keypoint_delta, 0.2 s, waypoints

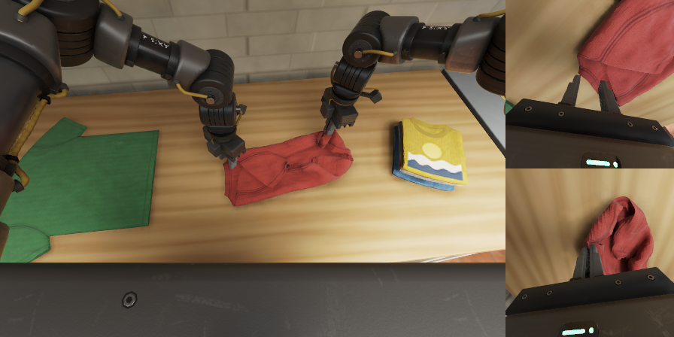R 232 571 462, 0 100 0, 25 0 -97, 3. L -73 589 365, 0 100 0, 72 0 -69, 34. Base. Head 0 60. Camera 646, 0 87 50, 100 0 0

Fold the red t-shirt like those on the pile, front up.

R499500500501500496499500505 L503500507496500491504500510 B500500500 E499500
